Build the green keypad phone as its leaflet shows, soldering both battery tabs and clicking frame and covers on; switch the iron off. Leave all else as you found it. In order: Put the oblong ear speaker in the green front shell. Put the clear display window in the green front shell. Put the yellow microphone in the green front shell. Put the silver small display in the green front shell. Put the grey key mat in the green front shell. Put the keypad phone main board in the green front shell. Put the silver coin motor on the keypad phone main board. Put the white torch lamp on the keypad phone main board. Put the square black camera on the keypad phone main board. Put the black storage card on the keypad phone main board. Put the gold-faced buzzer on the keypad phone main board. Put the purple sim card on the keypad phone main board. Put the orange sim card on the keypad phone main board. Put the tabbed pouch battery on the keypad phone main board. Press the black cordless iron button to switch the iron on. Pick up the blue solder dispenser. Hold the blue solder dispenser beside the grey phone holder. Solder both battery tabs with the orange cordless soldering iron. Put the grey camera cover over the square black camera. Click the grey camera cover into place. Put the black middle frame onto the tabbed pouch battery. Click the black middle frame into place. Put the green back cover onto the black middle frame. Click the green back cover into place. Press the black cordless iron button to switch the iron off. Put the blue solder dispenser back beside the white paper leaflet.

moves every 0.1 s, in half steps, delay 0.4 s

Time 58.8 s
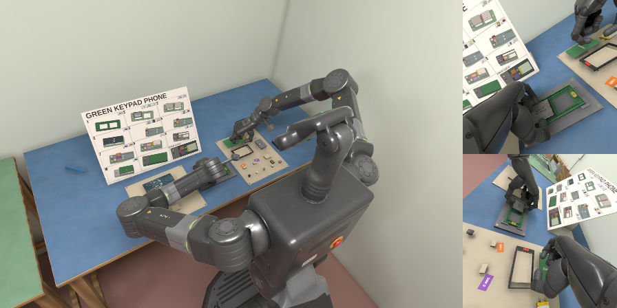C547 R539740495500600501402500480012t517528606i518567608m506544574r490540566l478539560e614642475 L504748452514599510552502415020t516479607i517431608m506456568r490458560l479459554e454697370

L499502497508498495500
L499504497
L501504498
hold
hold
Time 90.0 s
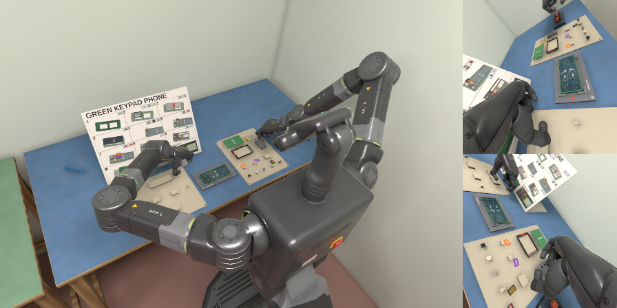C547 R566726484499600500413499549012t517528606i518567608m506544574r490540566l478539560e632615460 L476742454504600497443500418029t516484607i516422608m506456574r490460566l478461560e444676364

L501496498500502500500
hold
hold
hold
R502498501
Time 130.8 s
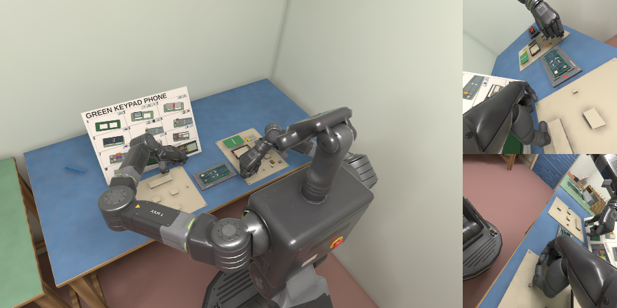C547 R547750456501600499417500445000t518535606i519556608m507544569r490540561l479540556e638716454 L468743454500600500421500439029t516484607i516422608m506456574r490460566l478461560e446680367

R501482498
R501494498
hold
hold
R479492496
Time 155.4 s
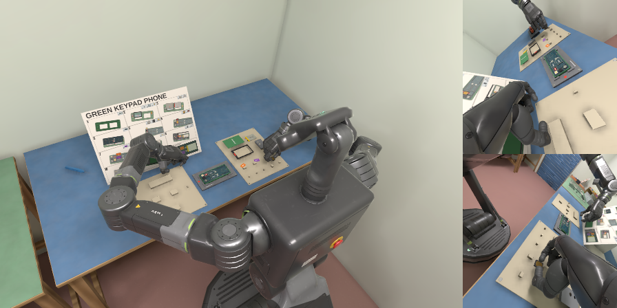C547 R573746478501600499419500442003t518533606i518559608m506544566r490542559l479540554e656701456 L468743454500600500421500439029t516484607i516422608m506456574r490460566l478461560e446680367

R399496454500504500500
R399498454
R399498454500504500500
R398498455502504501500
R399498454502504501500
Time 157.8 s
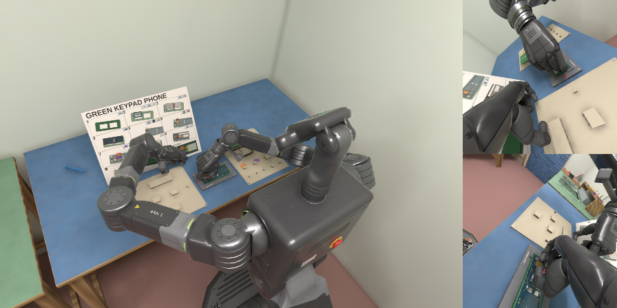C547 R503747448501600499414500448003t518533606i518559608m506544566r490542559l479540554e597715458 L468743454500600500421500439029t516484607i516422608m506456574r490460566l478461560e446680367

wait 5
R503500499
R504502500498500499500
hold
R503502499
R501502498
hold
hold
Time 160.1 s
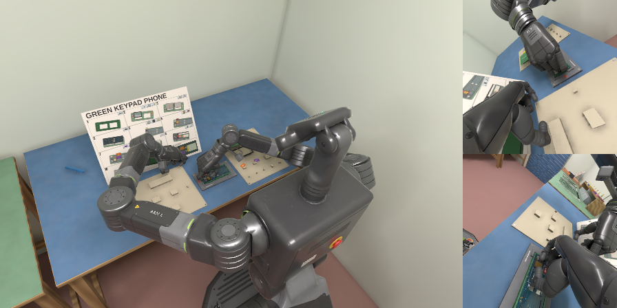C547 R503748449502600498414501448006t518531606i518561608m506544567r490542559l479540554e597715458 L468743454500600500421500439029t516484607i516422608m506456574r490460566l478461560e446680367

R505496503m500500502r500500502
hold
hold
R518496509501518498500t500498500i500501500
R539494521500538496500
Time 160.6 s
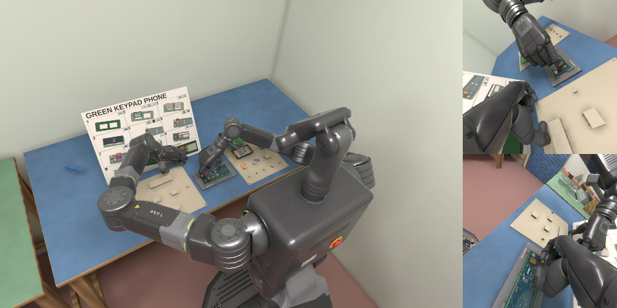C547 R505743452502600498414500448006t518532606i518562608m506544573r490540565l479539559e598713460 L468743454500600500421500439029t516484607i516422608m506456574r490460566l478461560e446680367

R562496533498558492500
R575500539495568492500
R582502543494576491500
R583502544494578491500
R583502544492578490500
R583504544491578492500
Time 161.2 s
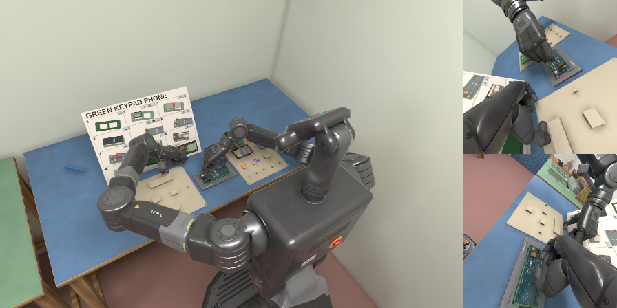C547 R511742455504600497406503467008t518531606i518563608m506544574r490540566l479539559e605714460 L468743454500600500421500439029t516484607i516422608m506456574r490460566l478461560e446680367

R583504544490576493500
R585504545489578495500
R583502544491578496500
R585502545491578496500
R583504544489576498500
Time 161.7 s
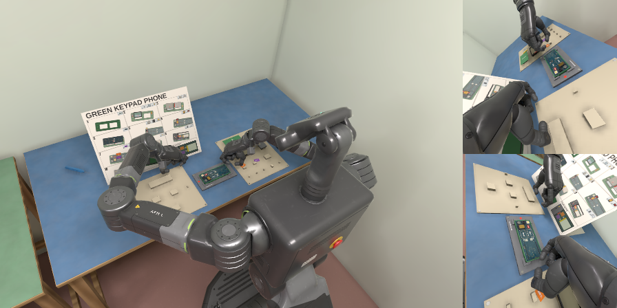C547 R530743465506599487405509529008t518530606i518563608m506544574r490540566l479539559e625716458 L468743454500600500421500439029t516484607i516422608m506456574r490460566l478461560e446680367

R580506542490574501500
R568512535492566502500
R551516524493552500500
R530512512496530500500
R512504503498512499500
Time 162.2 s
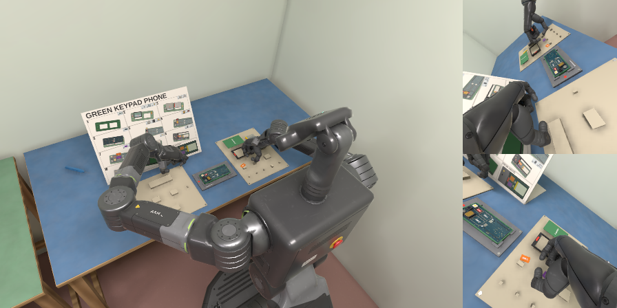C547 R550744476497597477441516579008t518530606i518563608m506544574r490540566l479539559e641716453 L468743454500600500421500439029t516484607i516422608m506456574r490460566l478461560e446680367

hold
hold
hold
hold
hold
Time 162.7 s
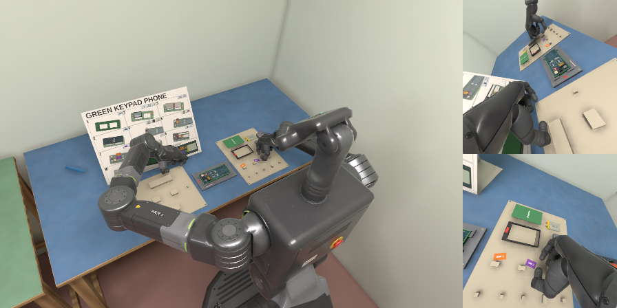C547 R561747481487596475473521594008t518530606i518563608m506544574r490540566l479539559e647717449 L468743454500600500421500439029t516484607i516422608m506456574r490460566l478461560e446680367

R497498498
hold
hold
hold
hold
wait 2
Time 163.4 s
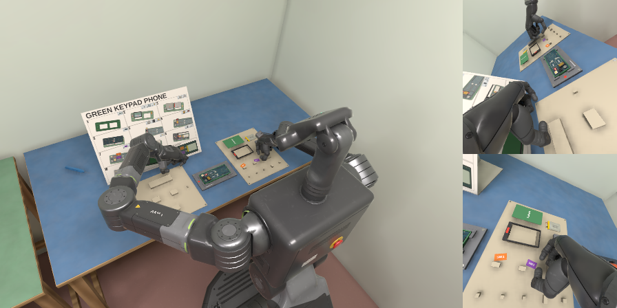C547 R560747481487596475473520594008t518530606i518563608m506544574r490540566l479539559e647717449 L468743454500600500421500439029t516484607i516422608m506456574r490460566l478461560e446680367

hold
hold
R496512495506498509500
R493524493512496515500
R495528492510498514500
R499520494506498509500
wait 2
R501500498i499501500
hold
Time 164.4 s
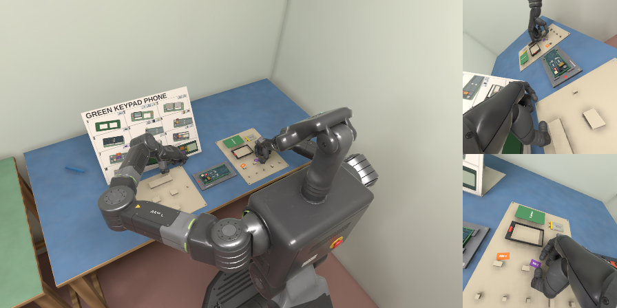C547 R559751481481596480471513595008t518530606i518563608m506544574r490540566l479539559e650719445 L468743454500600500421500439029t516484607i516422608m506456574r490460566l478461560e446680367

hold
R501500498
R501502498i499502501
hold
Ri499502502
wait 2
Rt500505500i500496501
hold
Ri501495500
Rt500502500i501496500
Ri501496500
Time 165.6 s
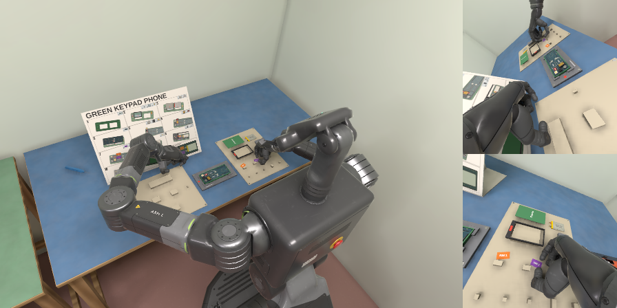C547 R559752481480596481470512595008t518530606i518563607m506544574r490540566l479539559e651719444 L468743454500600500421500439029t516484607i516422608m506456574r490460566l478461560e446680367

Rt500502500i500496501
Rt500502500i500496501
Rt500503500i500496500
Rt500503500
Rt500504500
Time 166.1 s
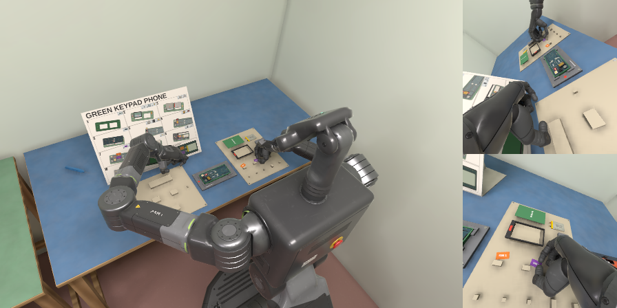C547 R559752481480596481470512595000t518536606i519556607m506544574r490540566l479539559e651719444 L468743454500600500421500439029t516484607i516422608m506456574r490460566l478461560e446680367

Rt500504500i500499500
Rt500504500
Rt500501499i500498499m500500499
Rt500502498i501496498m500500497r500500497l500500498
hold
Rm500500497r500500497l501500497
Rm500500497r500500497
Rm500500497l501501498
Rm500500497r500501498l500501498
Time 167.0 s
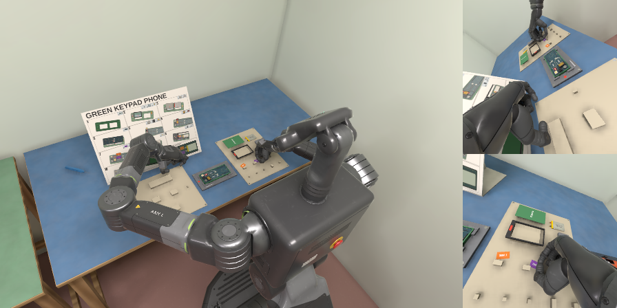C547 R559752481480596481470512595000t518540606i519552607m506544573r490540565l479539559e651719444 L468743454500600500421500439029t516484607i516422608m506456574r490460566l478461560e446680367

R501498498m500500497r500501498
R501490498l500501499
R501478498r500501499l500501499
R499468497t500502499i500498499
R499466497e499486513
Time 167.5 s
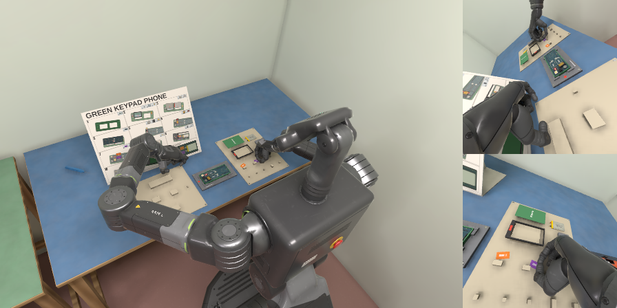C547 R559752481480596481470512595000t518540606i520551607m506544568r490540561l479540555e651719444 L468743454500600500421500439029t516484607i516422608m506456574r490460566l478461560e446680367

R501476498t500503499i500497499
hold
hold
hold
R498496499
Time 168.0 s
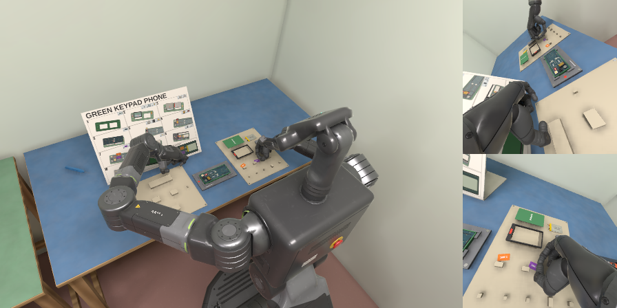C547 R559748480480596481470512595000t517540606i519551607m506544566r490542559l478541554e651718446 L468743454500600500421500439029t516484607i516422608m506456574r490460566l478461560e446680367

R498494499t500500499i500501499m500500502r500500501l501499501
Rt500494502i499508500m500498504r500500502l501499504
R501496498t500491501i498512500m500500507r500497504l500500503
Rt501491502r500498504l500500503
Rt500495500
Rt500498499i500502500m500500502r500500502
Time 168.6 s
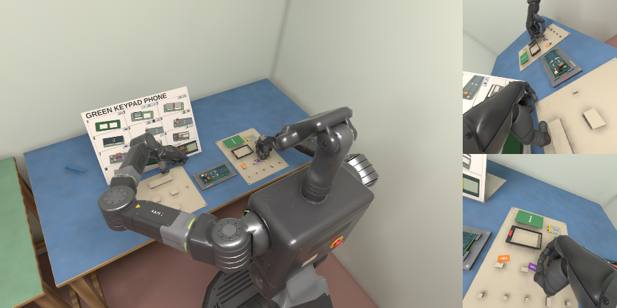C547 R559746481480596481470513595000t517540606i519551608m507544567r490542559l479541554e651717446 L468743454500600500421500439029t516484607i516422608m506456574r490460566l478461560e446680367

Rl500499501
Rt500500499r500501501
Rr500501501
Rl500500501
hold
R505498496502504497500
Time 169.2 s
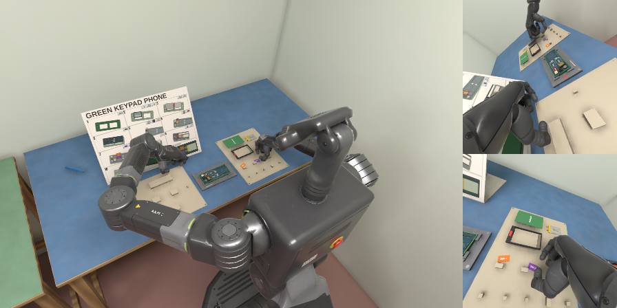C547 R559746481480596481470513595008t518530606i518564608m507543575r490540565l478539559e651717447 L468743454500600500421500439029t516484607i516422608m506456574r490460566l478461560e446680367

R512504493505514492500
R513504492506516487500
R509504494504512491500
hold
hold
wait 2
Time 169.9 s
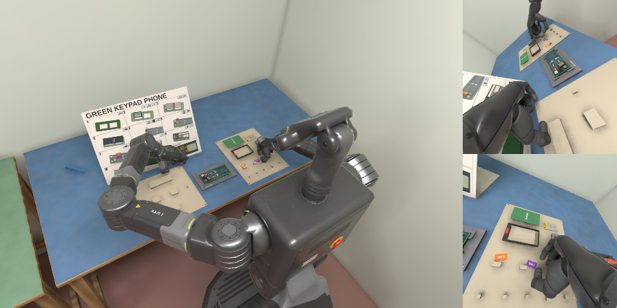C547 R561747480484597485478511597008t518530606i518564608m507543575r490540566l478539560e650718446 L468743454500600500421500439029t516484607i516422608m506456574r490460566l478461560e446680367

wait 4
R493510496503500507500
R487522494504500512500
R490526493
R497520498503500507500
R501510498
R501504498
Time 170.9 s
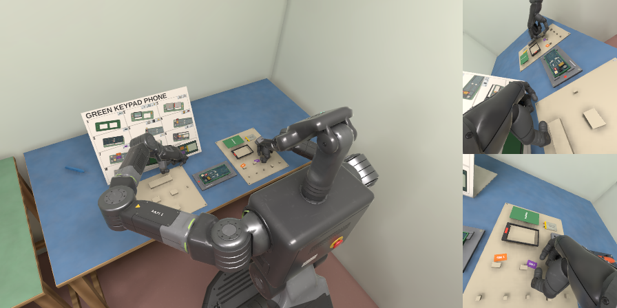C547 R560748480482597486479510597008t518530606i518564608m507543575r490540566l478539560e649718446 L468743454500600500421500439029t516484607i516422608m506456574r490460566l478461560e446680367

hold
hold
R501500498
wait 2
Rt500505500i500496501
hold
Ri500495500
Rt500502500i501495500
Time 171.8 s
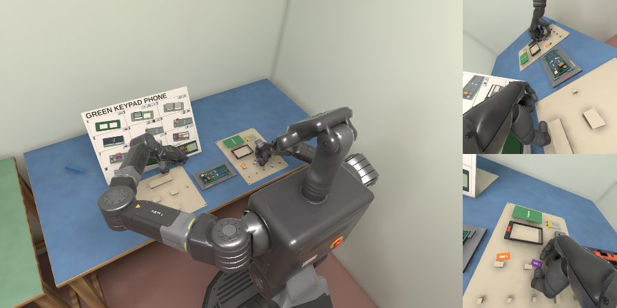C547 R559752480478597488478508597008t518530606i518564607m507543575r490540566l478539560e651720443 L468743454500600500421500439029t516484607i516422608m506456574r490460566l478461560e446680367

Ri501495500
Rt500501500i500496500
Rt500502500i500496500
Rt500503500i500496500
Rt500503500
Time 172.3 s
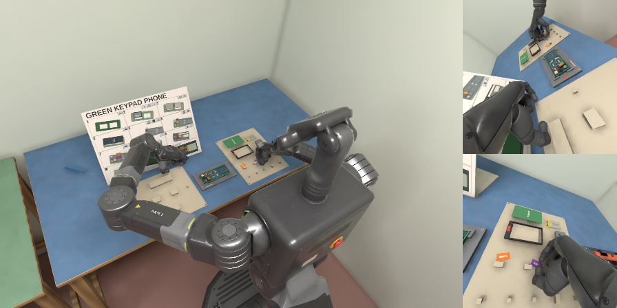C547 R559752480478597488478508597000t518535606i519557607m507543575r490540566l478539560e651720443 L468743454500600500421500439029t516484607i516422608m506456574r490460566l478461560e446680367

Rt500504500
Rt500504500
Rt500504500
Rt500500499i500498499m500500499
Rt500502498i501496498m500500497r500500498l501500498
Rr500500497
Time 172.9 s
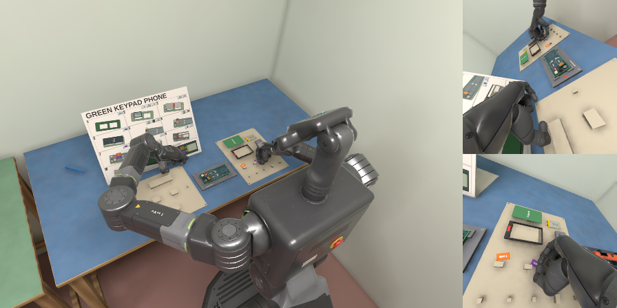C547 R559752480478597487478508597000t518539606i519552608m507543575r490540566l478539560e651720443 L468743454500600500421500439029t516484607i516422608m506456574r490460566l478461560e446680367

Rm500500497l501500497
R499500497m500500497r500500497
Rm500500497r500500497l500500498
Rm500500497l500500498
R501498498r500501498l500501498
R501490498m500501498
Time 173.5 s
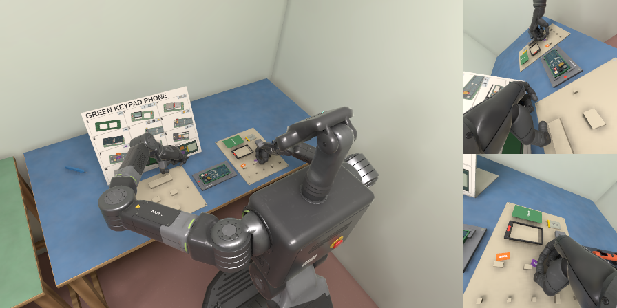C547 R559752480478597487478508597000t518540606i520551607m507543571r490540563l479539557e651720443 L468743454500600500421500439029t516484607i516422608m506456574r490460566l478461560e446680367

R501480498l500501499
R500468500r499501499
R500466500
R501474498
hold
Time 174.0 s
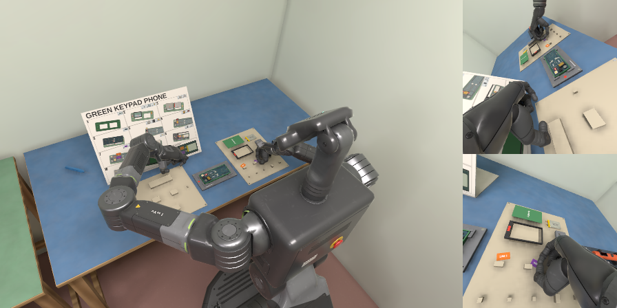C547 R559752479479597487478508597000t517540606i520551607m507544567r491541560l479540554e651720443 L468743454500600500421500439029t516484607i516422608m506456574r490460566l478461560e446680367

hold
hold
Rt500502499i500498499
R501496498t500499500i499502500m500499502r500500502l501499501
Rt500494501i499508501m500499505r500500503l500500502
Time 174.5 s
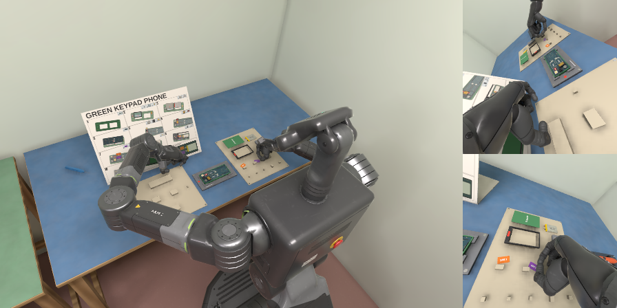C547 R559746480478597487478508597000t517540606i520551607m507544566r490541559l478541554e650719445 L468743454500600500421500439029t516484607i516422608m506456574r490460566l478461560e446680367

Rt500492501i498511501m499500504r500500504l501498504
R498496499t500493500i499509500m499501504r500500504
Rt500496500m500500502r500500502l500499503
Ri500502500m500500502r500500502
Rm500500502
Rl500500501
Rm500500501r500499501
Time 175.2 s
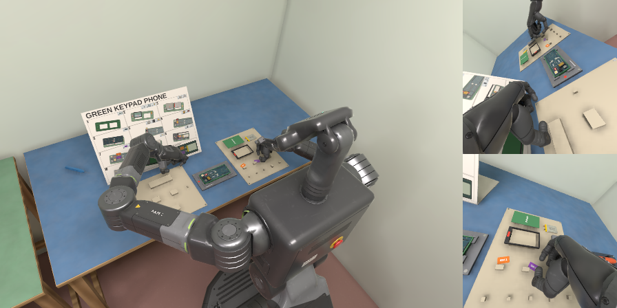C547 R559746480478597487478508597005t517532606i518561608m506544571r490541563l479539557e650719445 L468743454500600500421500439029t516484607i516422608m506456574r490460566l478461560e446680367

hold
hold
R509502501496488500500
R515506503493478500500
R516504505496480500500
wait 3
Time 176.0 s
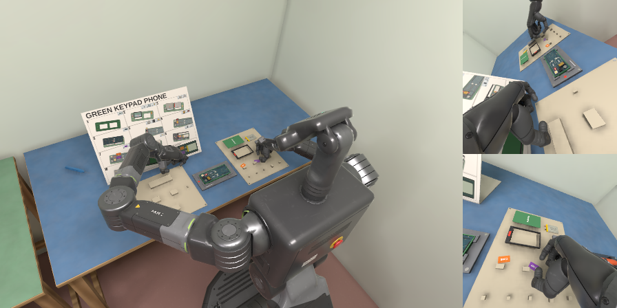C547 R559746480479597485474509596007t517531606i518563608m506544574r490540566l478539560e650719445 L468743454500600500421500439029t516484607i516422608m506456574r490460566l478461560e446680367

hold
hold
hold
hold
hold
R494510494499512502500
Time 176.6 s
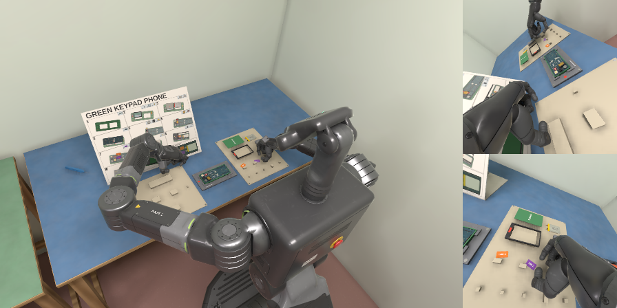C547 R561747480480596482468511594007t517531606i518563608m506544574r490540566l478539560e653716445 L468743454500600500421500439029t516484607i516422608m506456574r490460566l478461560e446680367

R490522489498522503500
R492528490498522503500
R497522493499514502500
R501512498
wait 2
Rt500503500i500498500
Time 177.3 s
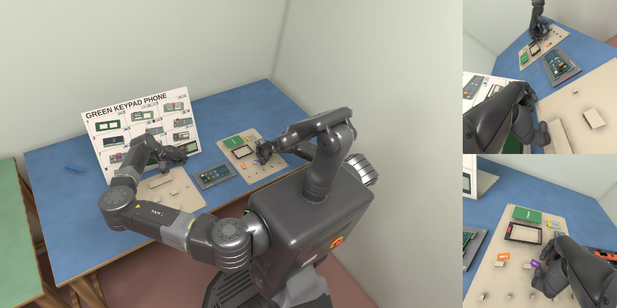C547 R559751479477596484478511597007t517531606i518563608m506544574r490540566l478539560e651720443 L468743454500600500421500439029t516484607i516422608m506456574r490460566l478461560e446680367

Rt500505500i500495500
hold
Ri500496501
Ri500496501
Rt500501500i500496501
Rt500502500i500495500
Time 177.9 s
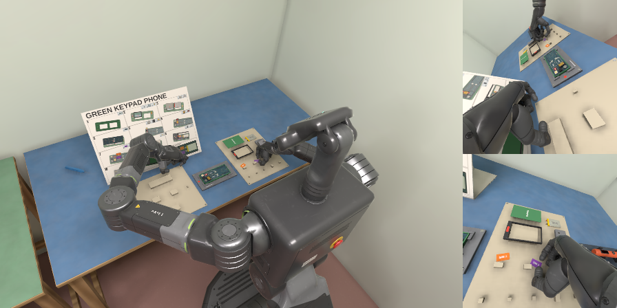C547 R559752479476596484480511597004t517533606i518561607m506544574r490540566l478539560e651720442 L468743454500600500421500439029t516484607i516422608m506456574r490460566l478461560e446680367

Rt500503500i500496500
Rt500503500i500497500
Rt500504500
Rt500504500
Rt500500499i500498499
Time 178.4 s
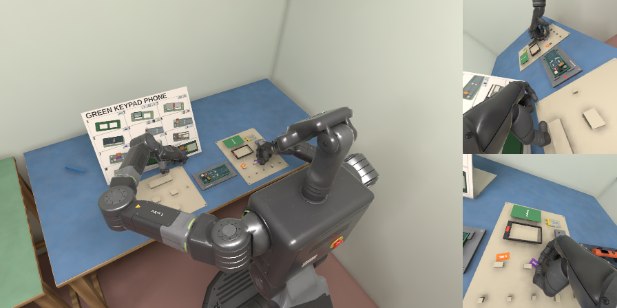C547 R559752479476596484480511597000t517537607i519554608m506544574r490540566l478539560e651720442 L468743454500600500421500439029t516484607i516422608m506456574r490460566l478461560e446680367

Rt501502498i501496498m500500498r500500498l501501498
Rm500500497r500500497
Rm500500497r500500497l501500497
Rt500503499m500500497r500500497l500500498
Rm500500497r500500497l500500498
Rm500500497l500501498
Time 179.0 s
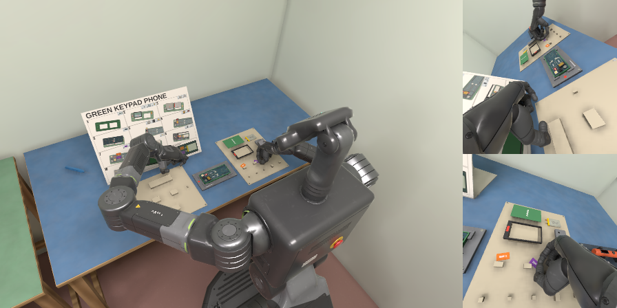C547 R559752479476596484480511597000t518540606i519551608m506544574r490540566l478539559e651720442 L468743454500600500421500439029t516484607i516422608m506456574r490460566l478461560e446680367

Rm500500497r500501498l500501498
hold
R501494498r500501499
R501484498r500501499
R500474500
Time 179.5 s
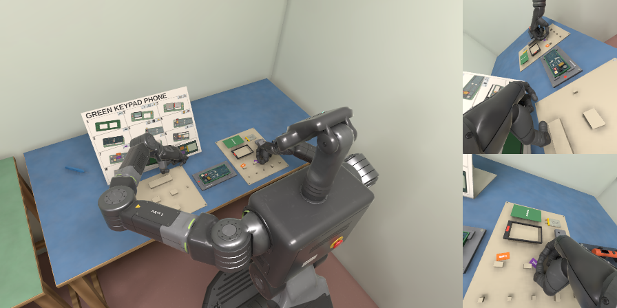C547 R559752479476596484480511597000t518540606i520551608m506544568r490540561l479540555e651720442 L468743454500600500421500439029t516484607i516422608m506456574r490460566l478461560e446680367

R500466500
R501472498i500497498
R499482497
hold
hold
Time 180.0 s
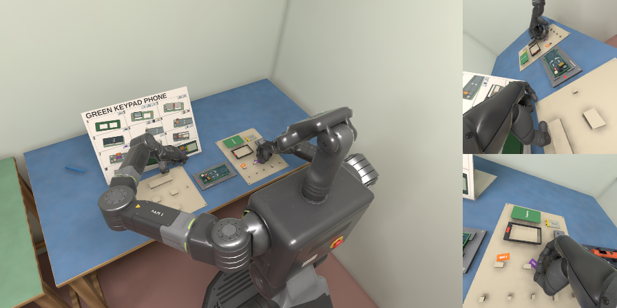C547 R559750479476596484480511597000t518540606i520551608m506544566r490542559l478541554e651720443 L468743454500600500421500439029t516484607i516422608m506456574r490460566l478461560e446680367

hold
R501496498t500502499i500498499
R501492498t500499499i500501499m500500502r500500501l501500501
Rt500494501i499508500r500498503l501498503
Rt500491501i498512500m500500507r500497504l500499503
Rt500492502r500498504
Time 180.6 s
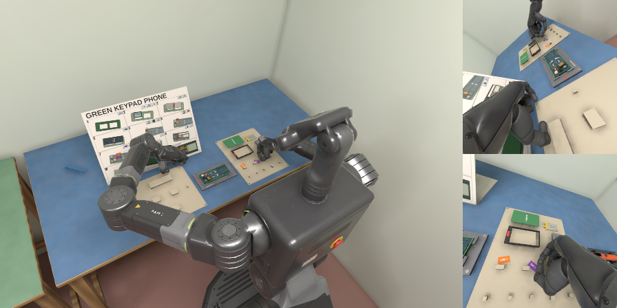C547 R559746479476596484480512597000t517540606i519551608m506544566r490542559l478541554e650719444 L468743454500600500421500439029t516484607i516422608m506456574r490460566l478461560e446680367

Rt500496500r500500502l500500502
Ri500502500r500501502
Rm500500501l500500502
hold
Rr500501501
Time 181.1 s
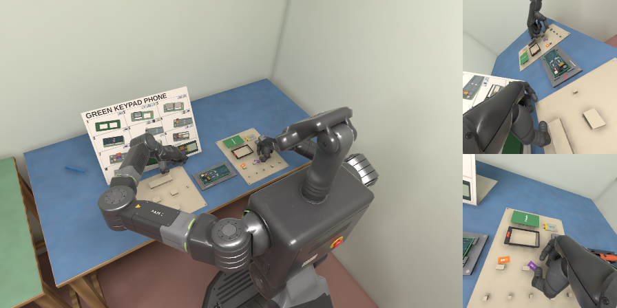C547 R559746479476596484480511597007t517531607i518563608m506544573r490539564l478539557e650719444 L468743454500600500421500439029t516484607i516422608m506456574r490460566l478461560e446680367

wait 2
R500498500503482499500t500495500i499505500
R497498501506464499500e522474514
R496500502509444497500
R494500501512434496500i500501500
R494500501512426496500
R494498501513426499500
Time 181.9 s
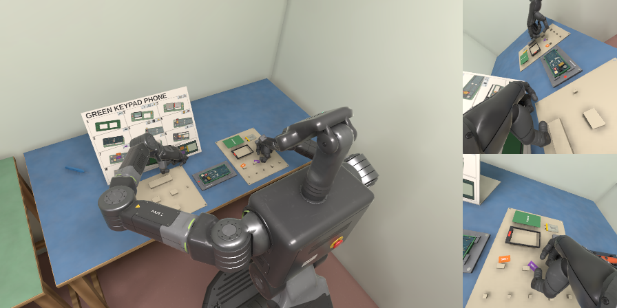C547 R559746479478596483473511596012t517528607i517567608m506544574r490541566l478539559e650719445 L468743454500600500421500439029t516484607i516422608m506456574r490460566l478461560e446680367

R496500502513424501500
R496500502512424503500
R496500502514424504500
R497500501513428506500
R497500501510436507500
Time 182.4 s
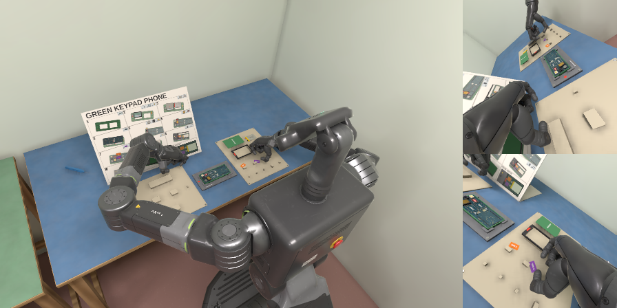C547 R558746480490598484426504568015t517526607i517569608m506544574r490541566l478539559e656710450 L468743454500600500421500439029t516484607i516422608m506456574r490460566l478461560e446680367

R497500498508448505500
R497498498505468503500
hold
hold
hold
